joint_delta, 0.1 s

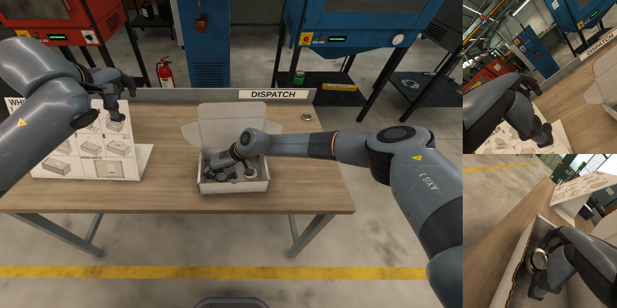R joints 70 33 -101 65 -44 30 110, 548 40 829, 0 0 -100, 13 99 0, 30, tips 17 15 110, 27 78 111, 6 45 63, -14 43 57. L joints 18 65 -8 133 42 -81 47, 556 272 1149, 22 0 -98, -98 0 -22, 39, tips 17 -9 116, 27 -84 118, 6 -44 74, -13 -40 67. Torso joints 715. Base. Head 0 50. Camera 128 1 1465, 64 0 -77, 0 -100 0

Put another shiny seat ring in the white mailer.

R482487503479502495482485t502511498i500491498m500500501r500500500 L499500500500500500500501i500500500m500500500r500500499 B500500500 E500500
